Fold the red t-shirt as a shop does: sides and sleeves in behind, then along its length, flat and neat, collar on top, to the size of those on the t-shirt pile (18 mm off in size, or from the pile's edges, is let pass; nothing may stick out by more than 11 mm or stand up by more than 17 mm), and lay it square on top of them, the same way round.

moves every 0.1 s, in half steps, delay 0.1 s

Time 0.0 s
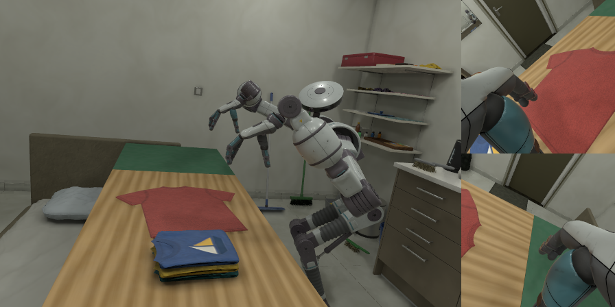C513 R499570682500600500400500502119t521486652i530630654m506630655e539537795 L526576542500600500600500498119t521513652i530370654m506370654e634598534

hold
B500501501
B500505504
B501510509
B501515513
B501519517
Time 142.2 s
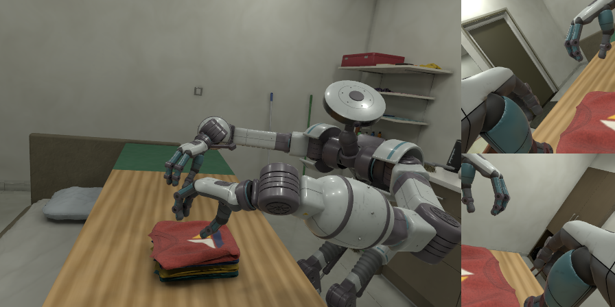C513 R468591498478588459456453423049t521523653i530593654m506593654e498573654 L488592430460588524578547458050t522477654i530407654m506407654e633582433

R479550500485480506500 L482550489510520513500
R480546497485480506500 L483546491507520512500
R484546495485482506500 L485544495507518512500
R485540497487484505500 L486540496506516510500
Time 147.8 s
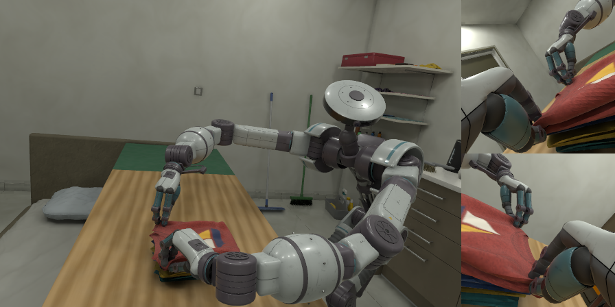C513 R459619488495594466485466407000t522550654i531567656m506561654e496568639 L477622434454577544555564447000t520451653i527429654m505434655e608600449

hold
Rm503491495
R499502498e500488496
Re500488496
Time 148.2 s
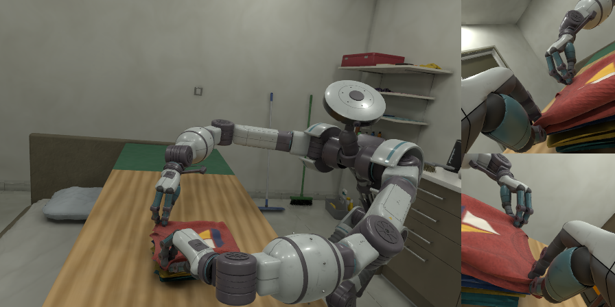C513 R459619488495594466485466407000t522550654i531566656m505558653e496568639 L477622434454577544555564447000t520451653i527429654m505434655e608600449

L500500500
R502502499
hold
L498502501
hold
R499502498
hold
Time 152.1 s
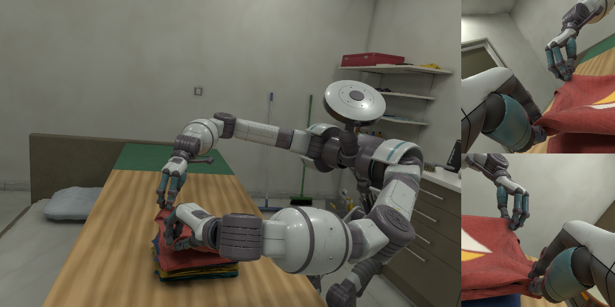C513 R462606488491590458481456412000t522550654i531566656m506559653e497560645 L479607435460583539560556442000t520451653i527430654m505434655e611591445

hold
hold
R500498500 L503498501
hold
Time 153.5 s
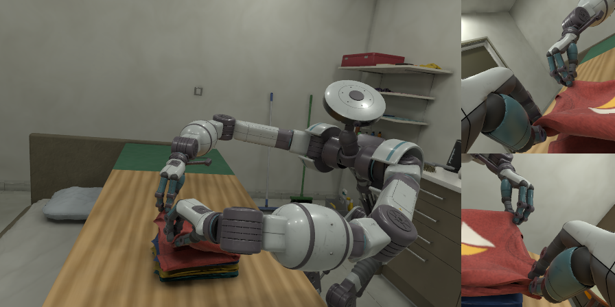C513 R461609489492591460483459410000t522550654i531566656m506559653e497562644 L479605436460583538561555443000t520451653i527430654m505434655e613590444

R496528498508496498500 L500482509499498498500
R496526498508496498500 L500482509499498498500
R495524498506498499500 L499484507499498498500
R497520499504498500500 L499490507499498498500
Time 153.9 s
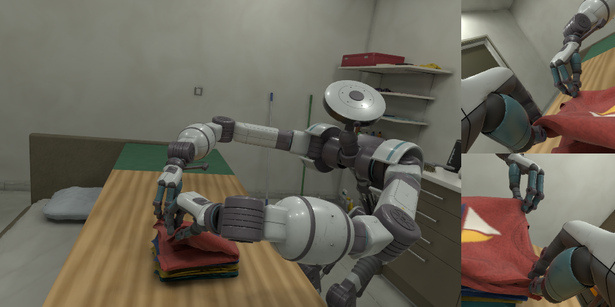C513 R460616488494593464484464408000t522550654i531566656m506559653e496565641 L479601438460584536562554443000t520451653i527430654m505434655e614589443

R497510499 L498494504
hold
L500498500
hold
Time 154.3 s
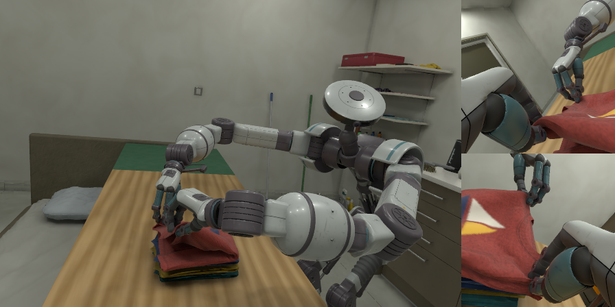C513 R460618488495594466485466407000t522550654i531566656m506559653e496566640 L478600439461585535563553443000t520451653i527430654m505434655e614588443

hold
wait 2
Rt503532486i497478490m501494496
Rt501511494i498496496m500508499
Rt499485500i499518501m500522502
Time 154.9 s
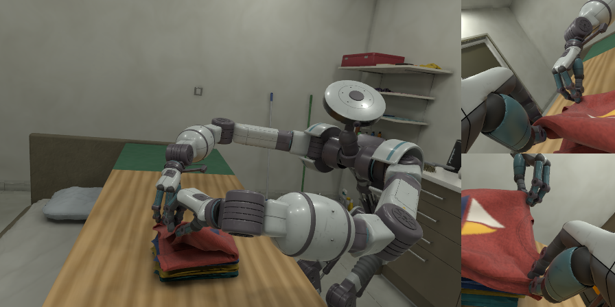C513 R460618488494594466485466407000t523550654i533566656m506559653e496566640 L478600439461585535563553443000t520451653i527430654m505434655e614588442

Rt499476500i498520500m500526501
Rt500473501i498521499m500520501
Rt500487500i499510498m500511500
Rt500497500i500503499
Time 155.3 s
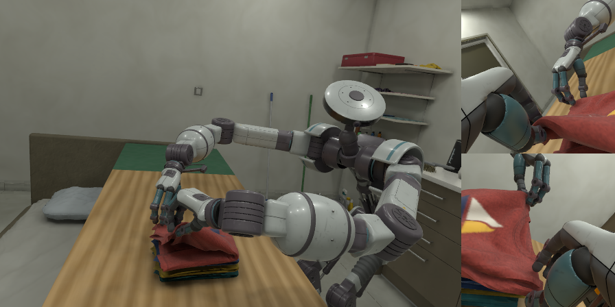C513 R460618488494594466485466407040t522527653i530589655m505587654e496566640 L478600439461585535563553443000t520451653i527430654m505434655e614588442

hold
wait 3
R499500503
R499498503
R499498503
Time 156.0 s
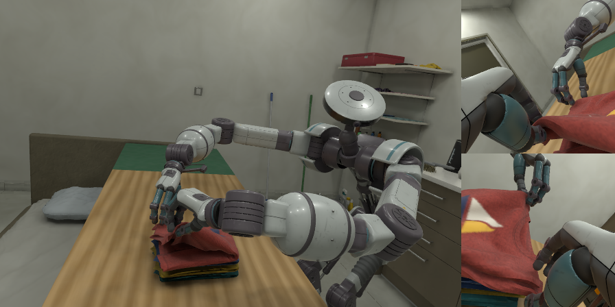C513 R460618488494594466485466407042t522527653i530590654m505590655e496566640 L478600439461585535563553443000t520451653i527430654m505434655e614588442

R501498502
hold
R499498503
hold
hold
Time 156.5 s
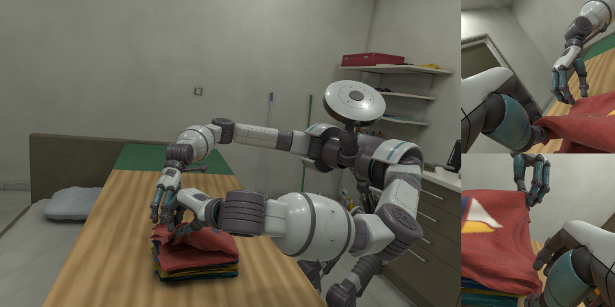C513 R460618489494594466485466407042t522527653i530590654m505590655e496566640 L478600439461585535563553443000t520451653i527430654m505434655e614588442

R501500502
hold
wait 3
R500498496506500499500
R501498493514500497500
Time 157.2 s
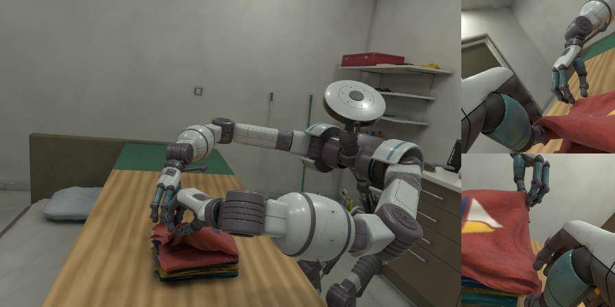C513 R460618489495594466485466407042t522527653i530590654m505590655e496566641 L478600439461585535563553443000t520451653i527430654m505434655e614588442

R502496487521500497500
R504498486524500498500
R503498485524500498500
R501502486523500496500e505468449
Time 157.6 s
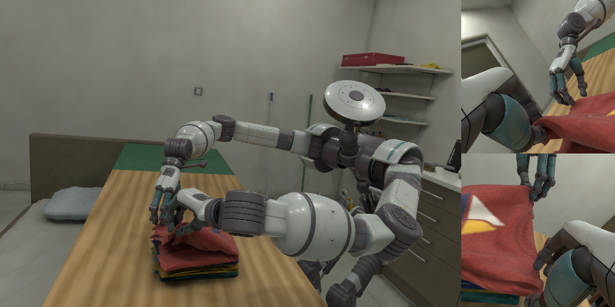C513 R460617487497598480485480403042t522527653i530590654m505590655e496562634 L478600439461585535563553443000t520451653i527430654m505434655e614588442

R502506487519500496500e504476450
R501508490515500498500
R502506495
hold
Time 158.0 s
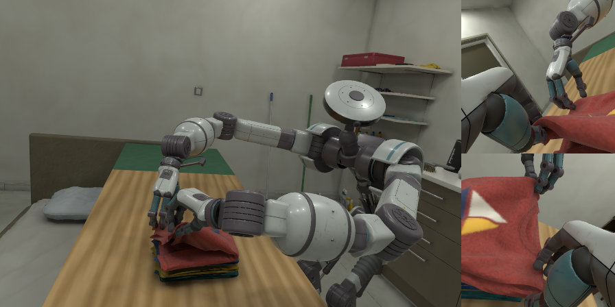C513 R460619486499600493485493401042t522527653i530590654m505590655e497557624 L478600439461585535563553443000t520451653i527430654m505434655e614588442

hold
hold
hold
Rt500505500i500497500m500496500
Rt500507500i500496500m500495500
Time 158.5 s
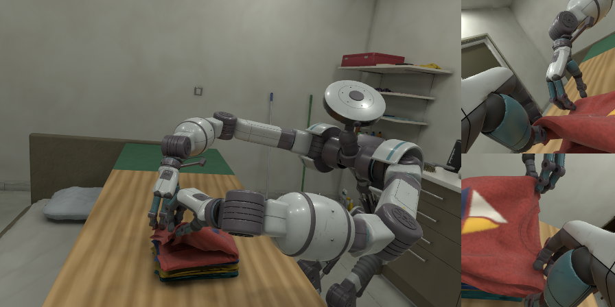C513 R461619486498600493485493401042t522527653i530590654m505590655e497557623 L478600439461585535563553443000t520451653i527430654m505434655e614588442

R500502500i500496500m500495500
Rt499505500i500496500m500495500
Rt499504500i500496500m500495500
Rt500504500i500496500m500495500
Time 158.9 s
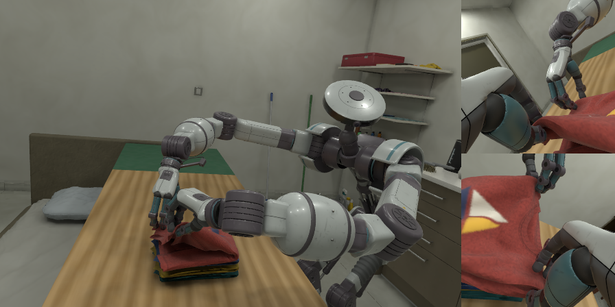C513 R461619486498600493485493401030t522534653i530585654m506584655e497557623 L478600439461585535563553443000t520451653i527430654m505434655e614588442

Rt500504500i500496500m500495500
Rt500505500i500496500m500495500
Rt500505500i500496500m500494500
Rt500505500i500495500m500494500
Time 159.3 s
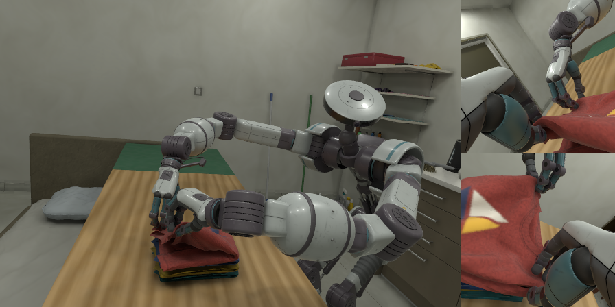C513 R461619486498600493485493401019t521539653i530580654m506577655e497557623 L478600439461585535563553443000t520451653i527430654m505434655e614588442

Rt500505500i500495500m500494500
Rt500505500i500495500m500494500
Rt500505500i500495500m500494500
Rt500505500i500495500m500494500
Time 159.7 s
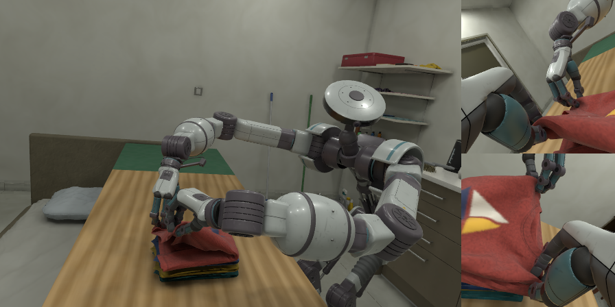C513 R461619486498600493485493401006t522545654i530574655m506569655e497557623 L478600439461585535563553443000t520451653i527430654m505434655e614588442

Rt500506500i500495500m500494500
Rt500506499i500494499m500494499
Rt500504499i500493499
Rt500505498i500495499m501497498
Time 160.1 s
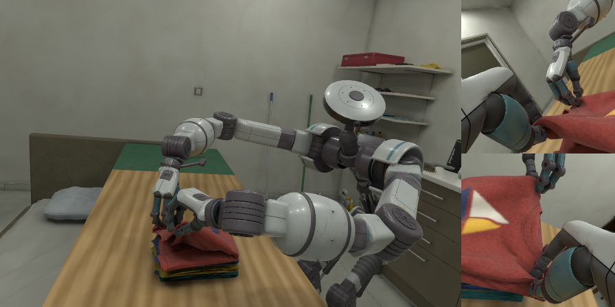C513 R461619486498600493485493401000t522547655i530570655m505564656e497557623 L478600439461585535563553443000t520451653i527430654m505434655e614588442

Rt501519494i499490496m501493497
Rt503532488i499482492m501489495
Rt504541482i499476489m501486493
hold
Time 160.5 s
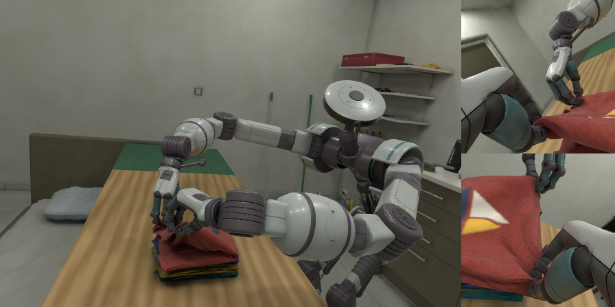C513 R461619486498600493485493401000t523549654i530569655m505560655e497557623 L478600439461585535563553443000t520451653i527430654m505434655e614588442

hold
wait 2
R499500498
hold
hold
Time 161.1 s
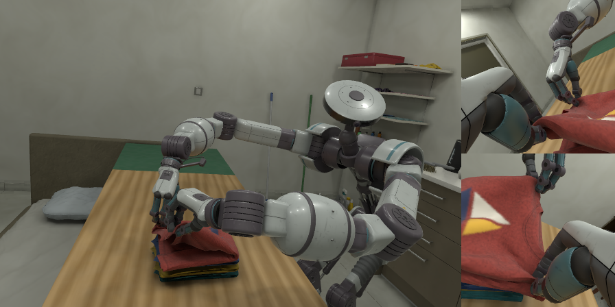C513 R461619486498600493485493401000t520550654i524570655m504557653e497557623 L478600439461585535563553443000t520451653i527430654m505434655e614588442

hold
hold
hold
R500502500
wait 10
R499502498
hold
hold
hold
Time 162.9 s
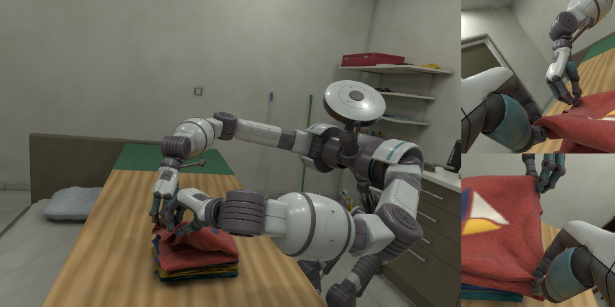C513 R460619485498600493485493401000t520550654i525570655m504557653e497557623 L478600439461585535563553443000t520451653i527430654m505434655e614588442

hold
R503492501497502499500 L501498497499500498500
R505482504496504500500 L502498496
R506472506492504502500 L504496495498500497500
R507468508490504503500 L506496494496500498500
R508462507488506502500 L508494493496500498500
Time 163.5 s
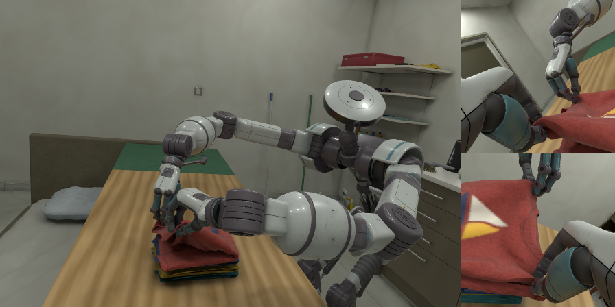C513 R461616486498599490483490402000t520550654i525570655m505553651e497556626 L479599438462586535564552443000t520451653i527430654m505434655e614587442

R508460507488506502500e502478531 L508496493495500496500
R508462507488506502500m502496497 L507496492
R507466508489506501500 L507496492498500497500e502484496
R504470507491504500500 L505496493498500497500e503484498
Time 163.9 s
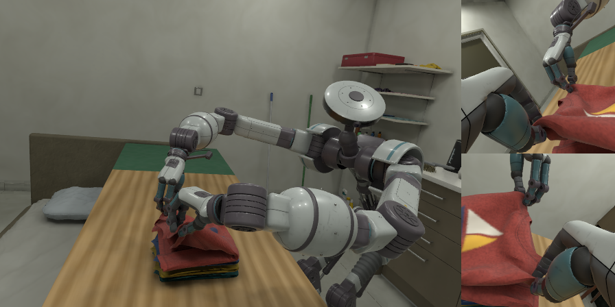C513 R463608487495598482479481404000t520550654i525570655m506554651e497552632 L480598437464587533565549441000t520451653i527430654m505434655e615586442

R506476503493502499500 L504494495
R504488502496502500500 L503500498499500498500
hold
R500500500
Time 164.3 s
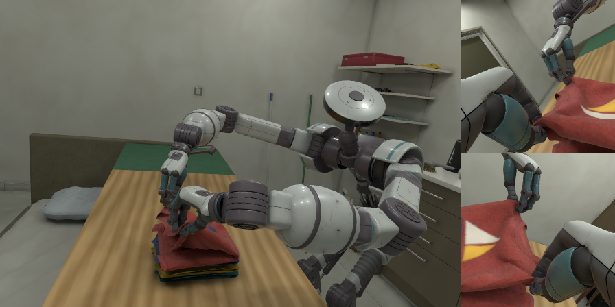C513 R464603487494597477477476406000t521550654i525570655m507555652e498550636 L481598436465588532565547441000t520451653i527430654m505434655e615584441

hold
hold
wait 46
R506478503498500501500 L508498502
R514456508 L516496505499498498500
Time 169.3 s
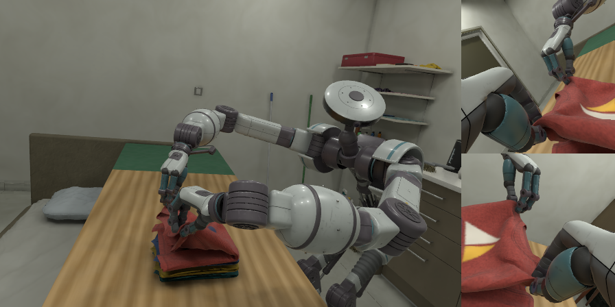C513 R464603487494597477476476406000t521550654i525570655m507555652e498550636 L481598436465588532565547441000t520451653i527430654m505434655e615584441

R522446510497502502500 L525482507
R527454510e506474519 L527466510497496499500
R528456512496500500500e507470521 L528454509
R528452512496500500500 L529450511499496498500
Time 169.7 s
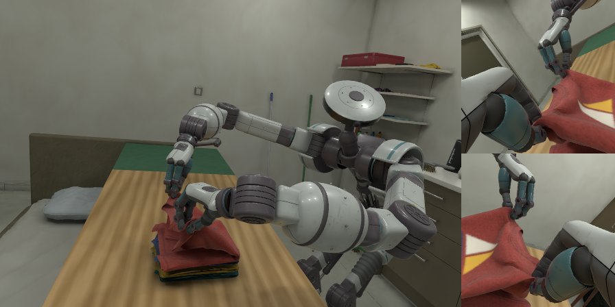C513 R467594489493596475476474407000t521550654i525570655m507555652e499546640 L485594437465589530567546442000t520451653i527430654m505434655e621584438

R528448514494502501500 L531446510501496497500
R532442512494502501500 L534442511499494498500
R529438511494502501500 L535438510e540472482
R529434511496500500500e511470519 L536434512499496498500
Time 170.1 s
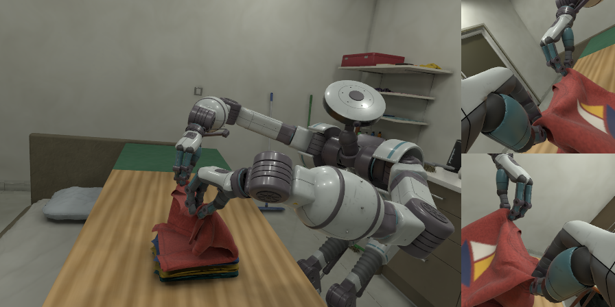C513 R473584491492595471475470408000t521550654i525570655m507555652e500541645 L492584439465590528569545443000t520451653i527430654m505434655e628580435

R528432509494500501500e512468521 L533430509501496497500
R526426509494502501500 L532426507499496498500
R525426507494500501500 L532424507499494498500
R521424504494500501500 L534424508499494498500
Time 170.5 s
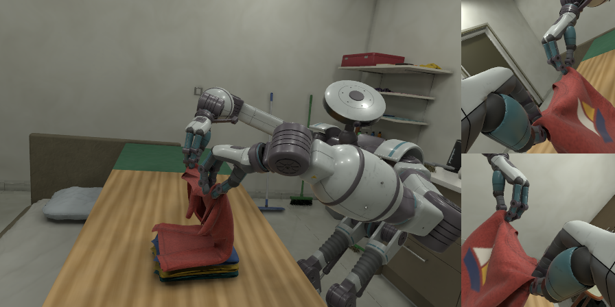C513 R479570493491594467475465410000t521550654i525570655m507555652e503535649 L499569441465590526571544445000t520451653i527430654m505434655e635573432

R520422503494500501500 L535420505499492498500
R519420501494498501500e503494501 L534422508499492498500e527460494
R516422500495498503500e501496497 L533420506499490498500e528454493
R511422499495498503500e504488495 L532422505499490498500e526456497
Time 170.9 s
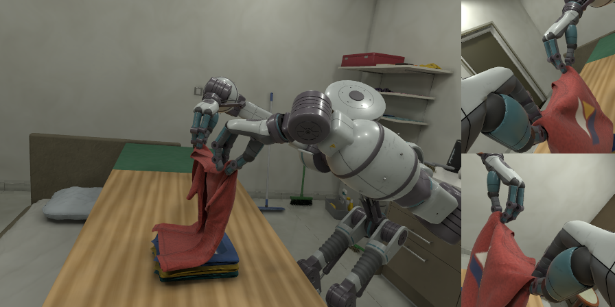C513 R483553494490592463476461411000t521550654i525570655m507555652e504532650 L506554442465591524575542449000t520451653i527430654m505434655e640566430

R507422496494498501500e507478492 L528422505499488498500e520458498
R506424494494498501500e501492486 L525424504499488498500e514458504
R502428495494500501500e495504480 L521424504499490498500e509458504
R497432495494500501500 L515428503499490498500e506456506
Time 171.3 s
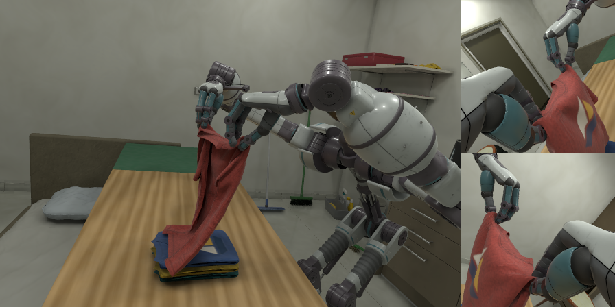C513 R485537493489590459477457412000t521550654i525570655m507555652e504529649 L512538443464591520579541455000t520451653i527430654m505434655e645557430

R496434493 L514434504499490498500
R497434495497500502500 L514434504499488498500
R497436495495500503500 L514436504499488498500
R497442495e506480487 L512442505499490498500
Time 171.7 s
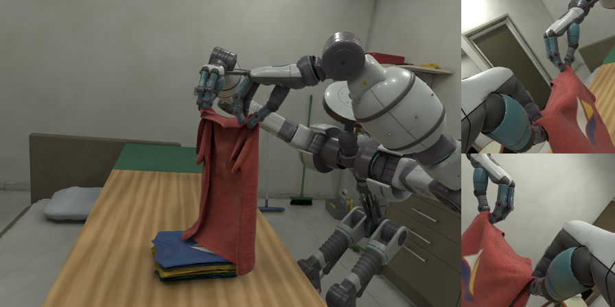C513 R484524491489589456478455414000t521550654i525570655m507555652e505528645 L515523444464592517583540460000t520451653i527430654m505434655e645548431

R494450494496500500500e507476484 L510448506499490498500
R494452494496500500500e505482485 L507452505499492498500
R494458494e500500484 L507456505499492498500
R495462496497502502500e494510478 L507462505499492498500
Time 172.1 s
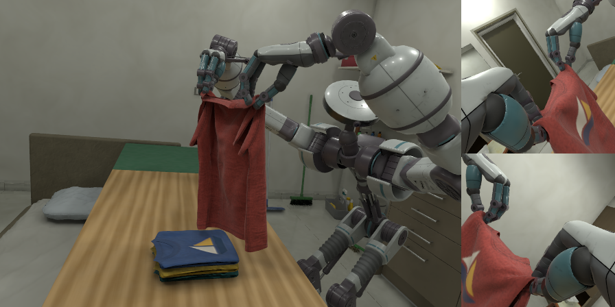C513 R483512490488588453478452415000t521550654i525570655m507555652e506524642 L517512445464592514586538466000t520451653i527430654m505434655e645541433

R495468496 L506468503499492498500
R495472496 L505472502
R499482498498500501500 L503482501500496500500
L502494499500498500500
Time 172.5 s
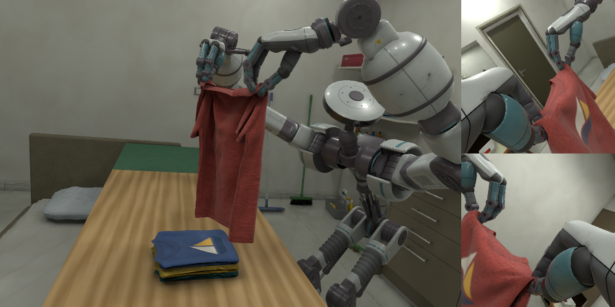C513 R482505489487587452478450416000t521550654i525570655m507555652e505525638 L518505445465593512588537470000t520451653i527430654m505433655e645537434

L500500500
R499500498
hold
hold
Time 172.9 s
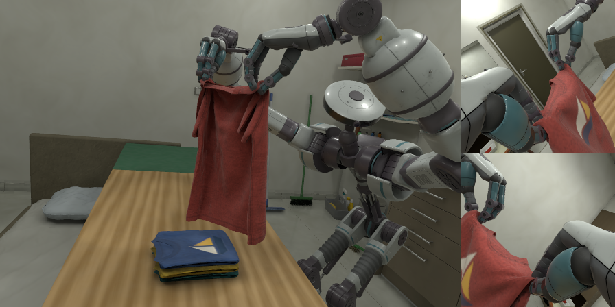C513 R482505489487587452478450416000t521550654i525570655m507555652e506525638 L518504445465593512588537471000t520451653i527430654m505433655e645536434

hold
R500498500
R500498500
hold
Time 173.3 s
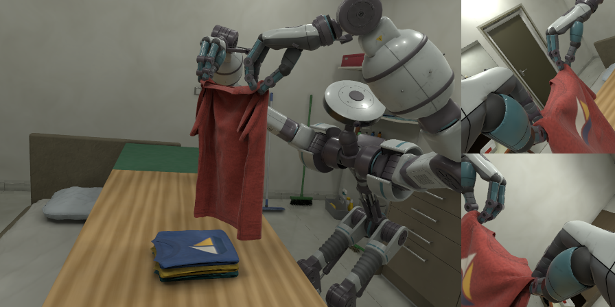C513 R483505489487587452478450416000t521550654i525570655m507555652e506525638 L518504445465593512588537471000t520451653i527430654m505433655e645536434

hold
hold
hold
hold
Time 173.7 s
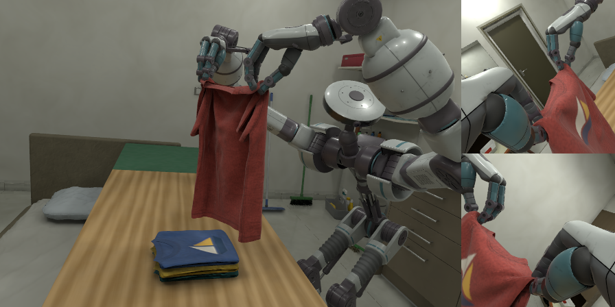C513 R483504489487587452478450416000t521550654i525570655m507555652e506524638 L518504445465593512588537471000t520451653i527430654m505433655e645536434

hold
hold
hold
hold
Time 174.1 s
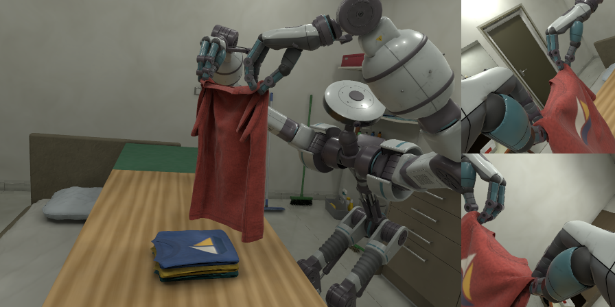C513 R483504489487587452478450416000t521550654i525570655m507555652e506524638 L518504445465593512588537471000t520451653i527430654m505433655e645536434

hold
hold
hold
hold
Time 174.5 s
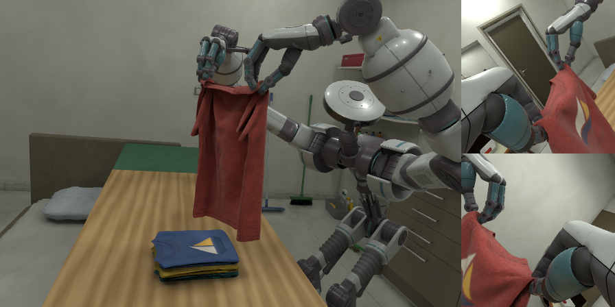C513 R483504489487587452478450416000t521550654i525570655m507555652e506524638 L518504445465593512588537471000t520451653i527430654m505433655e645536434

hold
hold
hold
hold
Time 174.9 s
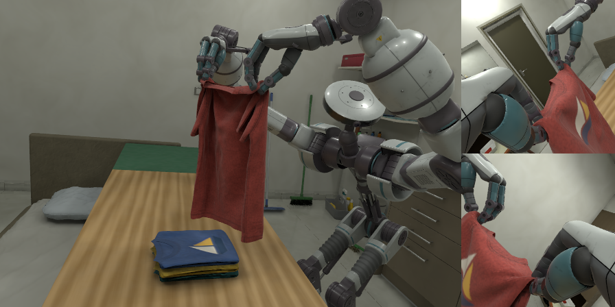C513 R483504489487587452478450416000t521550654i525570655m507555652e506524638 L518504445465593512588537471000t520451653i527430654m505433655e645536434

hold
hold
B500499500
B499497501
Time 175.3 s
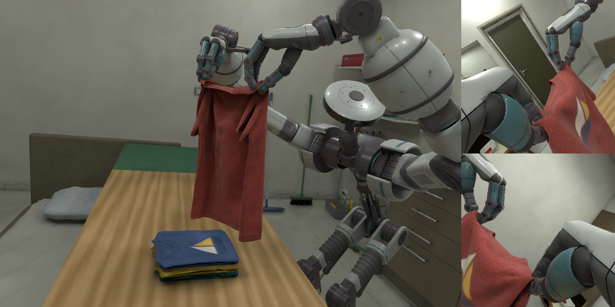C513 R483504489487587452478450416000t521550654i525570655m507555652e506524638 L518504445465593512588537471000t520451653i527430654m505433655e645536434

B499495502
B498492503
B497489503
B496485504
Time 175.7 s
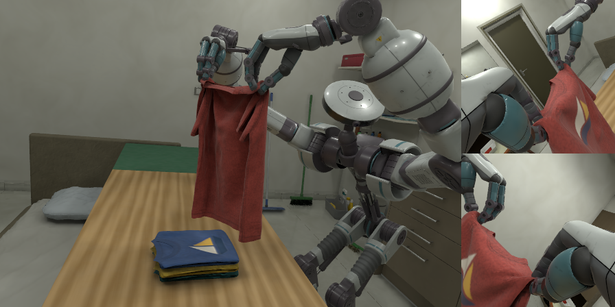C513 R483504490487587452479450416000t521550654i525570655m507555652e505524639 L518504446464593512588537471000t520451653i527430654m505433655e645536436

B496483505
B495480506
B495478507
B494475508
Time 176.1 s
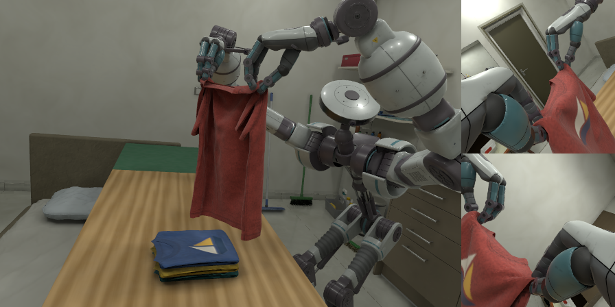C513 R482504494488587451480450416000t521550654i525570655m507555652e502524643 L518504451464593511588537472000t520451653i527430654m505433655e645536442

B494473508
B493471509
B492469509
B492466510
